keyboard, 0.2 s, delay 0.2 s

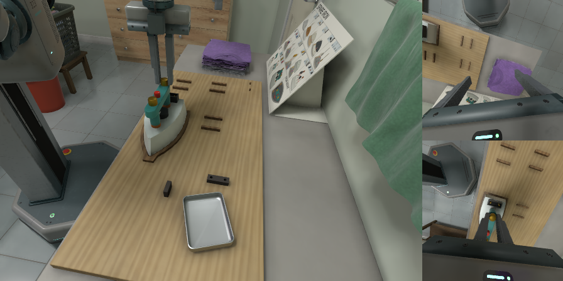R -101 291 538, 0 100 0, 100 0 -2, 20. L 17 185 908, 0 100 0, -28 0 96, 128. Base. Camera 448, 4 68 73, 100 -6 0

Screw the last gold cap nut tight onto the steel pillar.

R> z15
